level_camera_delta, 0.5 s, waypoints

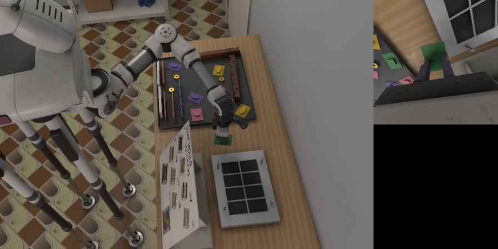R 71 1224 768, 1 100 0, -15 0 -99, 27. Base. Camera 1336, -6 82 57, 100 7 0

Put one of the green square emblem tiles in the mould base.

R539501299500474500492 B500500500
